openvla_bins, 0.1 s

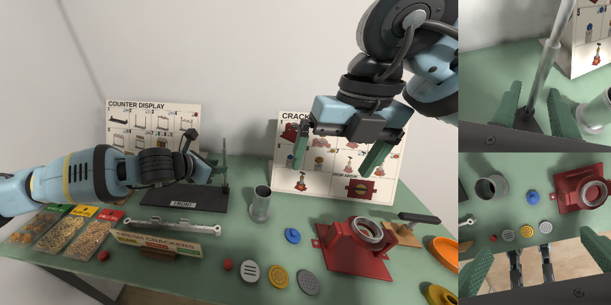R 187 25 304, 0 81 59, 99 10 -13, 110. L -33 43 524, 61 6 79, 69 44 -57, 34. Base. Camera 493, 0 -81 -59

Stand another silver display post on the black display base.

128 128 128 128 128 128 255 111 129 126 128 119 144 78 128 128 128
